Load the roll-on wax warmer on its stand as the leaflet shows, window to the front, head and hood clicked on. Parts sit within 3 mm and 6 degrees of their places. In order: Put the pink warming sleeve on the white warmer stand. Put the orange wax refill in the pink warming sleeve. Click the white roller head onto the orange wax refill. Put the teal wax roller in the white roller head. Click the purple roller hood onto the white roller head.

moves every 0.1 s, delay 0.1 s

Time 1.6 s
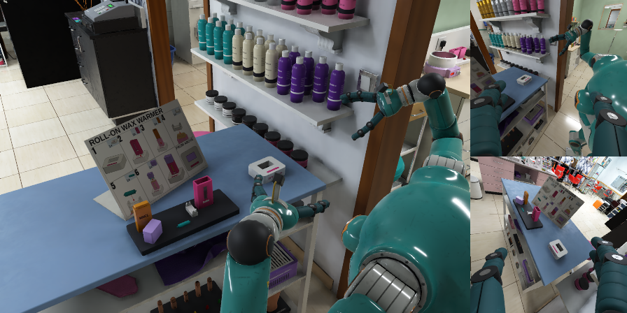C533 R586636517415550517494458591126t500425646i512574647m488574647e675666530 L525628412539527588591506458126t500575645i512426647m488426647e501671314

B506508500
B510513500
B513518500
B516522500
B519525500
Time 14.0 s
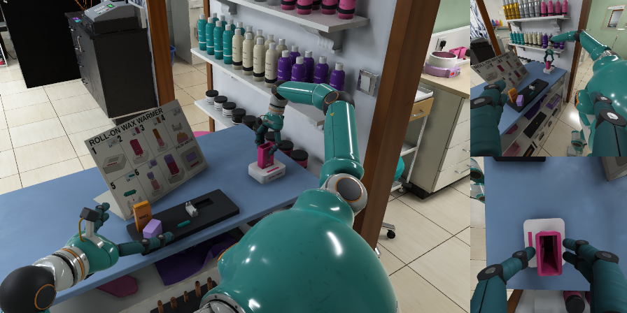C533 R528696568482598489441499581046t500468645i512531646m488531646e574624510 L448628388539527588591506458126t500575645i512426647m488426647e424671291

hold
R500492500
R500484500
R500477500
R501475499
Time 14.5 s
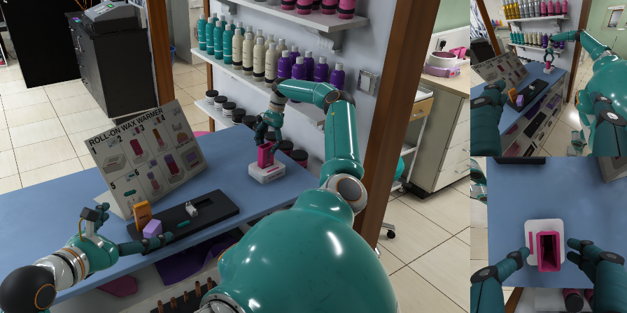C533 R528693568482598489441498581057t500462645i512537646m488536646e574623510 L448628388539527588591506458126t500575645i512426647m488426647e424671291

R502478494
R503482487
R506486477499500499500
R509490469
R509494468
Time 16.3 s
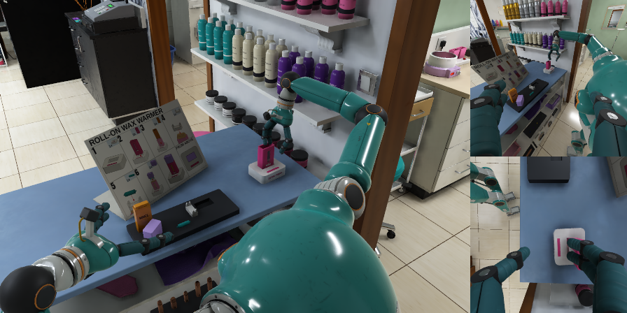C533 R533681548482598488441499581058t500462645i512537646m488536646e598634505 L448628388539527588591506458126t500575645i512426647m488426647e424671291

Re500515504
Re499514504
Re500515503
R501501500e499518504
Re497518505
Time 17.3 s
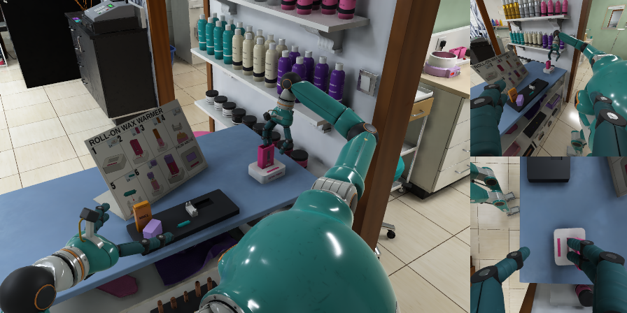C533 R533681549482598488442499581058t500462645i512537646m488536646e595652509 L448628388539527588591506458126t500575645i512426647m488426647e423671291

R482501493507502504500
R474500489511503506500
R466499484514504508500
R460499480515505508500
R456499477514505508500
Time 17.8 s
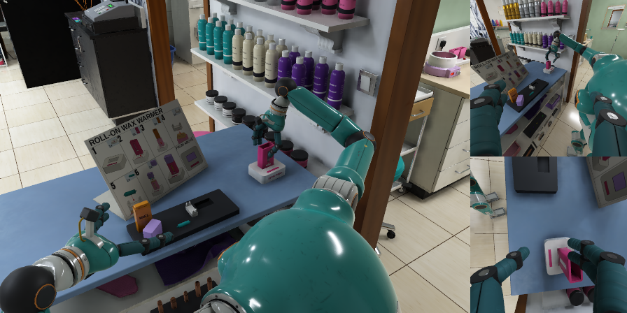C533 R521681544473596506446480582059t500461645i512537646m488538646e595658509 L448628388539527588591506458126t500575645i512426647m488426647e424671291

R454500475513504508500
R454500475512503506500
R457500475510503505500
R460501476508503504500e470491512
R461501477505502502500e458509515
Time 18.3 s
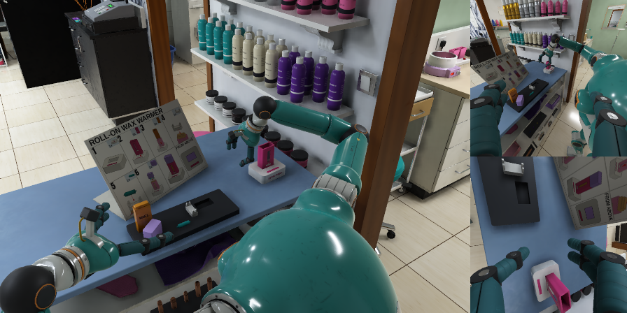C533 R496681531464588530455455577060t500461645i512537646m488538646e589652512 L448628388539527588591506458126t500575645i512426647m488426647e424671291

R460501477504501501500e450518515
R459501475503501500500e442519512
R456502473502501499500e436517508
R454500471500501498500e436503504
R454500470498501496500e440487500
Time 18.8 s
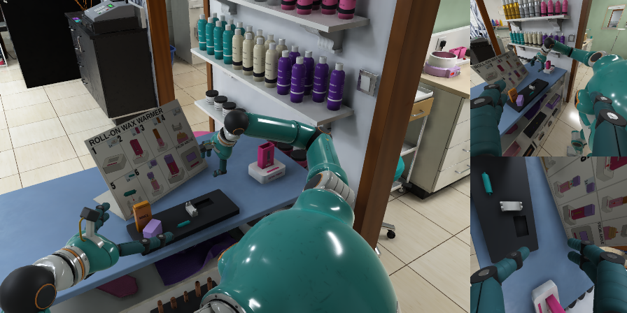C533 R474681518464585538458449575060t500461645i512537646m488538646e560660519 L448628388539527588591506458126t500575645i512426647m488426647e424671291

R455501470496500494500e442483495
R456501470494499493500e444481491
R456503469492499492500e447477487
R455503470490499491500e448478482
R456501471488499490500e449482477
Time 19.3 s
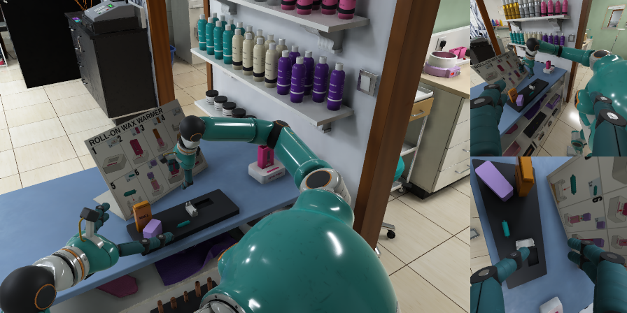C533 R449683502475592530453461579060t500461645i512537646m488538646e528651516 L448628388539527588591506458126t500575645i512426647m488426647e424671291

R459505471487498489500e451487474
R463505474487498489500e456492472
R469505479488498490500
R477505485490499493500
R485507490493499495500
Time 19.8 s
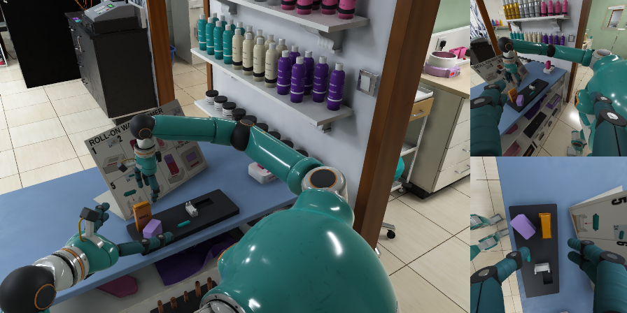C533 R428685487494600508446490584060t500461645i512537646m488538646e502644502 L448628388539527588591506458126t500575645i512426647m488426647e424671291

R492505495496500497500
R496504498498500498500
R498503500
hold
hold
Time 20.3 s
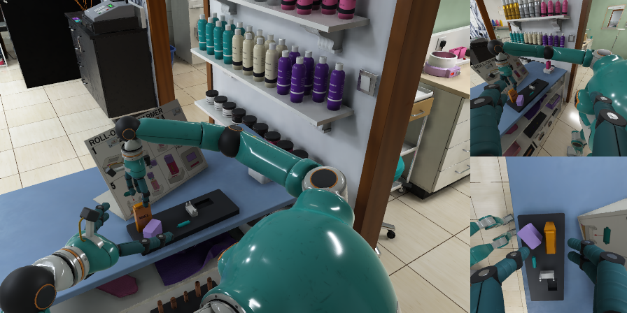C533 R424687484500600500445500584060t500461645i512537646m488538646e495645496 L448628388539527588591506458126t500575645i512426647m488426647e424671291

hold
hold
R499507500t500507500i500494500m500493500
R499513501499500500500t500512500i500488500m500488500
R499516501t500512500i500488500m500488500
R499514501t500511500i500488500m500488500
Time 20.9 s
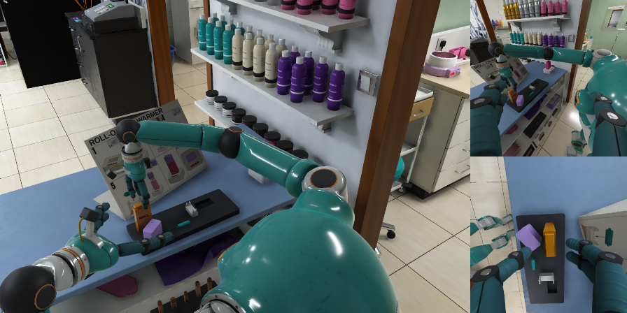C533 R424691485500600500445500584049t500467645i512533646m488533646e495647496 L448628388539527588591506458126t500575645i512426647m488426647e424671291

R500512500t500511500i500488500m500489500
R500508500t500511500i500489500m500489500
R499504500t500502500i500498500m500498500
Rt500511496i500491497m500491497
Rt500521490i500483493m500484493
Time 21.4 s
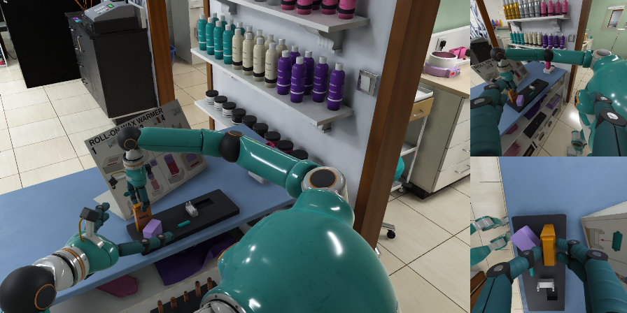C533 R423696485500600499445500584020t500481645i512518647m488518647e496650497 L448628388539527588591506458126t500575645i512426647m488426647e424671291

Rt500528485i500478490m500478490
Rt500526486m500479491
Ri500478490m500479491
hold
hold
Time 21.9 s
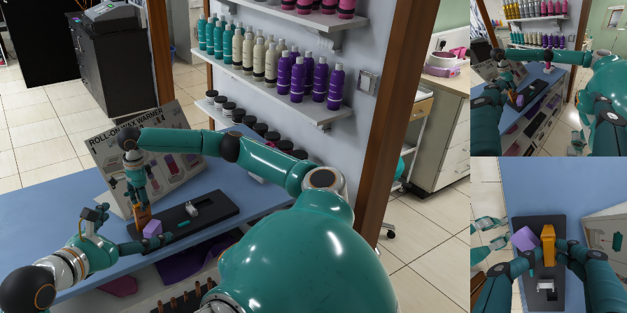C533 R423696485500600499445500584016t500484644i512517646m488517645e496650497 L448628388539527588591506458126t500575645i512426647m488426647e424671291

R501490500
R501479500
R503467503
R506461507501499501500e505472503
R512457514e513465508
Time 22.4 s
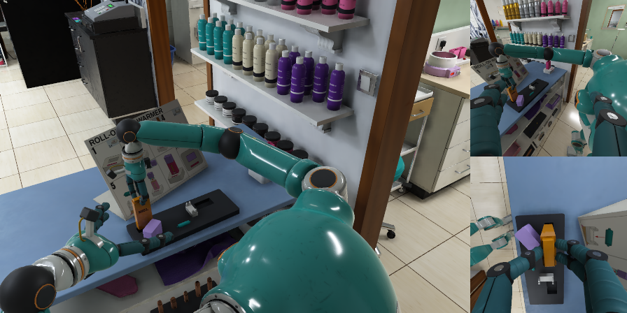C533 R424688485500600499445500584016t500484644i512517646m488517645e496646496 L448628388539527588591506458126t500575645i512426647m488426647e424671291

R520457519e520465512
R526461524500500501500e527467516
R530464527e533473517
R534469530501499501500e535475516
R536474531501499501500e538479516
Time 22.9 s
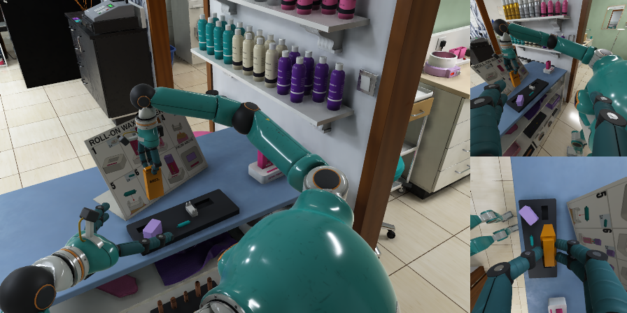C533 R435666496498600501445498583016t500484644i512517646m488517645e508628503 L448628388539527588591506458126t500575645i512426647m488426647e423671291

R538479531e540488516
R539483532500499501500e538493515
R540484532501499501500
R542489533501500501500
R542493532
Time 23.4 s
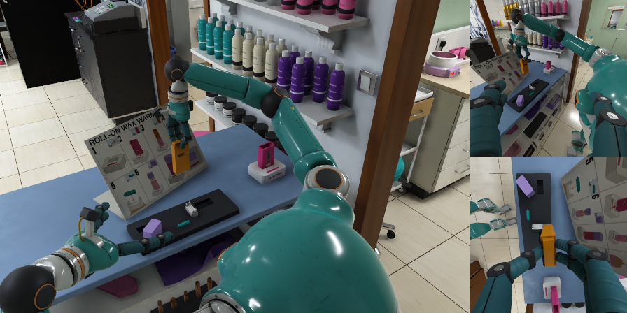C533 R456655513495600502443496582016t500484644i512517646m488517645e529621512 L448628388539527588591506458126t500575645i512426647m488426647e424671291

R543493532501499501500
R543496532501499501500
R543497532
R543500532500500501500
R543501532501500501500
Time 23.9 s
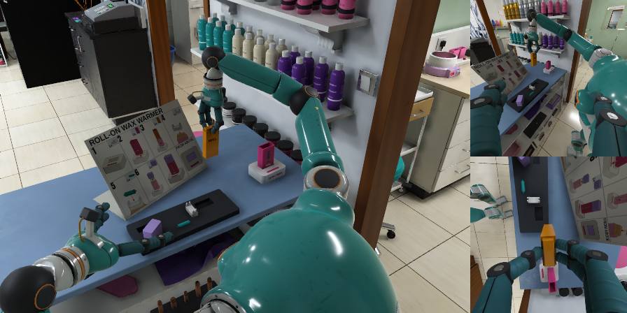C533 R480652531493600503443494582016t500484644i512517646m488517645e551623516 L448628388539527588591506458126t500575645i512426647m488426647e424671291

R543503532501499501500e537500496
R543504531501499501500
R543506531501500501500
R543507531501500501500
R543509531501500501500
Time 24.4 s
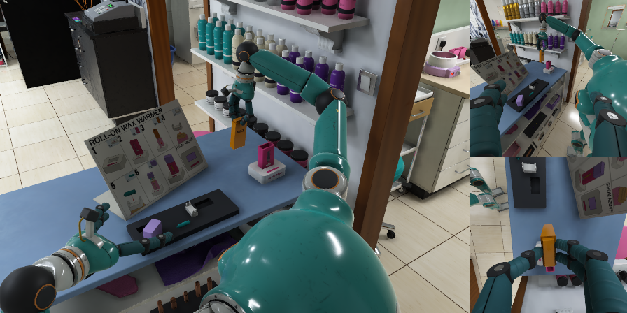C533 R504654548491599504442491581016t500484644i512517646m488517645e571624514 L448628388539527588591506458126t500575645i512426647m488426647e423671291

R542510530501499501500
R539511528501499501500
R535511525501500501500
R527510519501500501500
R519508513
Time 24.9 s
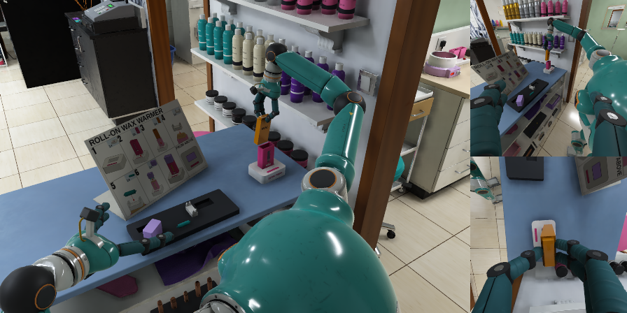C533 R526660563489599505442489580016t500484644i512517646m488517645e583625510 L448628388539527588591506458126t500575645i512426647m488426647e423671291

R512506508
R506503504
R502502501
hold
R500500500
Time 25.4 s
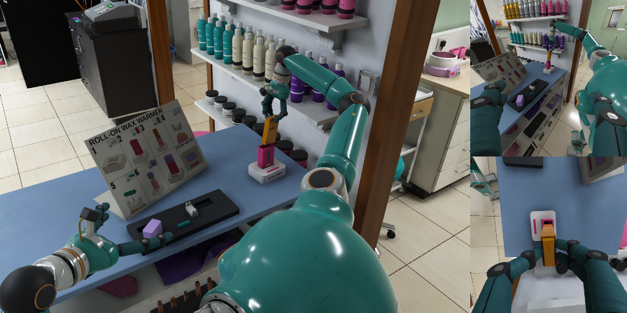C533 R533663567488599506442489580016t500484644i512517646m488517645e585626509 L448628388539527588591506458126t500575645i512426647m488426647e423671291

hold
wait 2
R496502497500501501500
R492504495501502502500
R494504497
R498503499
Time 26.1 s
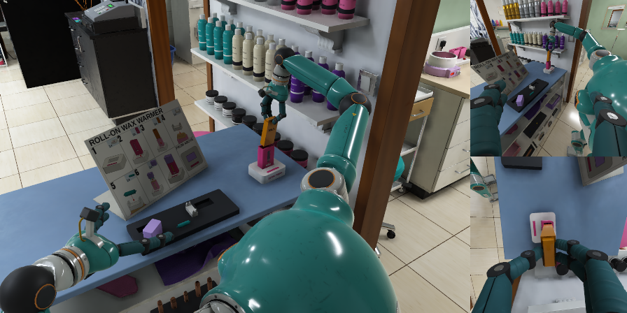C533 R531664567487599507443487581016t500484644i512517646m488517645e586626509 L448628388539527588591506458126t500575645i512426647m488426647e423671291

R502503500
R504502500
R502502500500500499500
R499503500499500498500
R496504502498500496500
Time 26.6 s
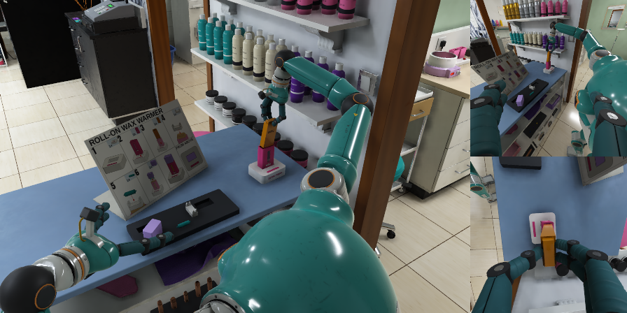C533 R531665566487599507443487581016t500484644i512517646m488517645e587626508 L448628388539527588591506458126t500575645i512426647m488426647e423671291

R494505504497500495500
R492507504497500494500
R493507503497500494500
R495504501498500496500
hold
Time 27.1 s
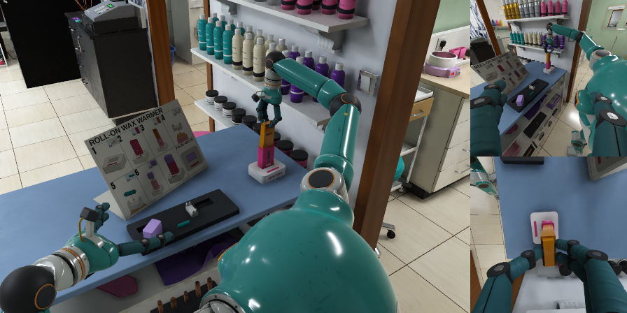C533 R528669568497600502442497582016t500484644i512517646m488517645e579628513 L448628388539527588591506458126t500575645i512426647m488426647e423671291

R500500500
hold
Rt500525488i500477490
hold
R500504500
R499513500499500499500
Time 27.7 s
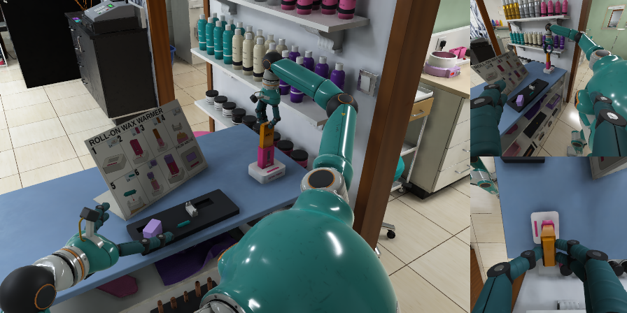C533 R528669568498600501442498582016t500484644i512516646m488517645e578628513 L448628388539527588591506458126t500575645i512426647m488426647e423671291

R498523501
R498531501
R500531500
R500527500
R500520500
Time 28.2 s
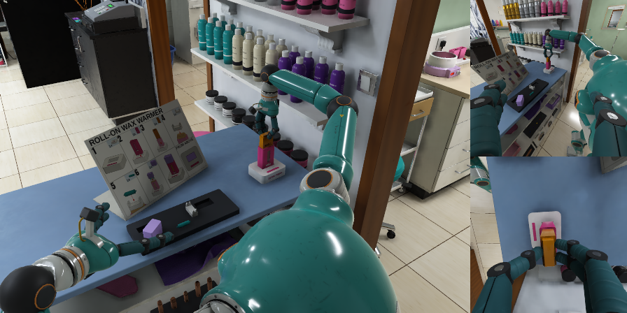C533 R528682568499600500442499582016t500484644i512516646m488517645e579630513 L448628388539527588591506458126t500575645i512426647m488426647e423671291

R499514500
R500508500
hold
hold
hold
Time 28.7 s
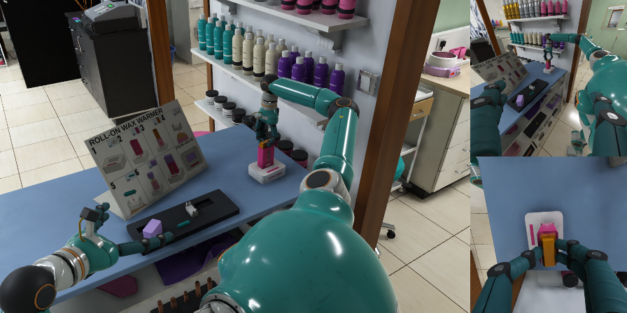C533 R528689568499600500442499582017t500483644i512517646m488517646e579632513 L448628388539527588591506458126t500575645i512426647m488426647e423671291

Rt500513495i500488496m500489497
Rt500501500i500499500m500499500
Rt500499500i500501500m500501500
Rt500498500i500502500m500503500
Rt500497499i500503499m500503499
Rt500492500i500509500m500508500
Rt500488500i500511500m500510500
Rt500490501m500509501
Ri500505500
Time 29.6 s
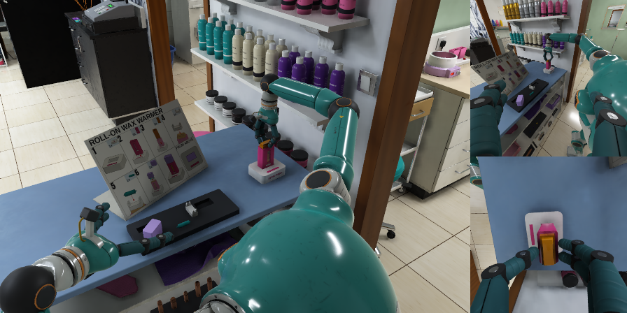C533 R528689568499600500442499582034t500474645i512525646m488525646e579631513 L448628388539527588591506458126t500575645i512426647m488426647e423671291

R500499500t500497501i500503501m500504501
R500492500t500492500i500509500m500509500
R500483500i500508500m500508500
R497472497500495500500t500494500
R494463493500489500500
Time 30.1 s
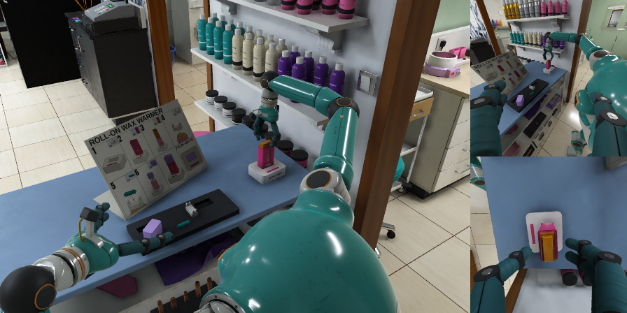C533 R528685568499600500442499582055t500463645i512536647m488536647e579631513 L448628388539527588591506458126t500575645i512426647m488426647e423671291

R487459487501485500500e492489500
R481459480501482500500
R476463474500482499500
R472470471500482499500
R467478468500482500500
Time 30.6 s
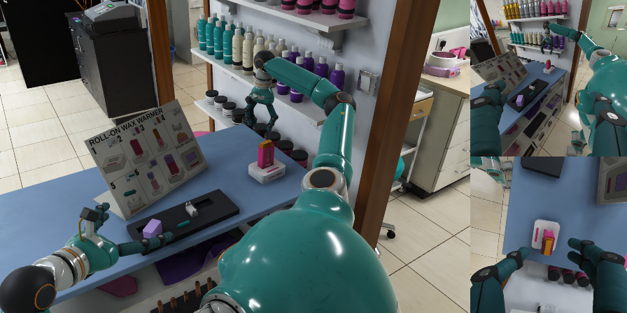C533 R519664560499600501422499563060t500461645i512538646m488538647e575626513 L448628388539527588591506458126t500575645i512426647m488426647e424671291

R465486465500482500500
R464496464500482500500
R463503464500482500500
R464511465499482500500
R465517466499482500500
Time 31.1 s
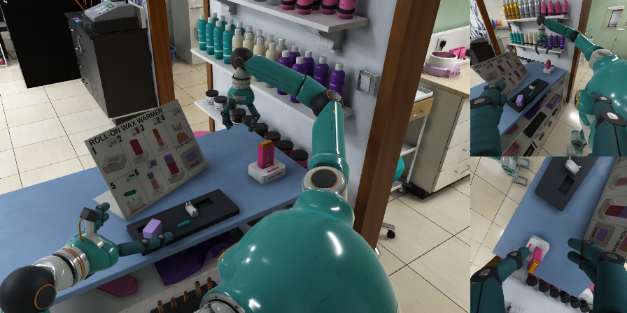C533 R500658541499600501405499532060t500461645i512538646m488538647e566626516 L448628388539527588591506458126t500575645i512426647m488426647e424671291

R466522467500483500500e481503503
R468526469500483500500
R470529470500482500500
R471533472500482500500
R472535474500482500500
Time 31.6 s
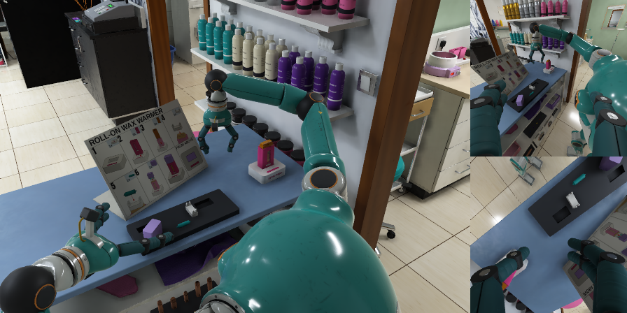C533 R481671523500600500400500499060t500461645i512538646m488538647e554629518 L448628388539527588591506458126t500575645i512426647m488426647e424671291

R473536475500483501500
R475538476500483501500
R476540477500482500500
R478539479500483500500
R482536482500486500500e481515498
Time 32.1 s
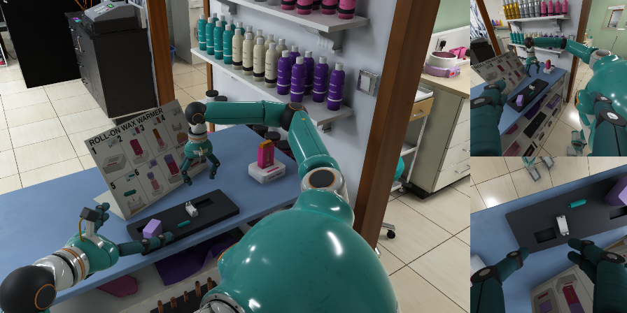C533 R467692510500600500406500465060t500461645i512538646m488538647e541638518 L448628388539527588591506458126t500575645i512426647m488426647e424671291

R487529487500489500500e487511498
R491521492500492501500
R495514495500494501500
R497508498
R499503499500499500500
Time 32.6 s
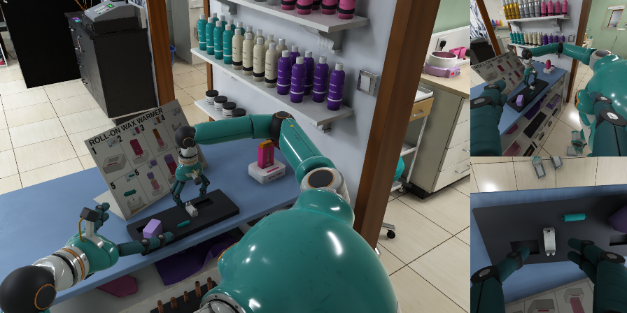C533 R460706503500600500415500447060t500461645i512538646m488538647e534645518 L448628388539527588591506458126t500575645i512426647m488426647e424671291

R500501500
hold
hold
hold
R499507500t500507500i500493500m500493500
R499515501499499500500t500512500i500488500m500488500
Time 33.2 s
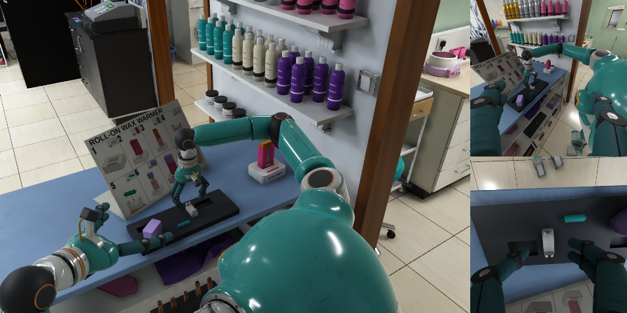C533 R460707503499600500415500447059t500461645i512538647m488538647e533645518 L448628388539527588591506458126t500575645i512426647m488426647e424671291

R500518501t500512500i500488500m500488500
R500517500t500512500i500488500m500488500
R499514499t500512500i500488500m500488500
R500510500t500512500i500488500m500488500
Rt500504499i500497499m500497499
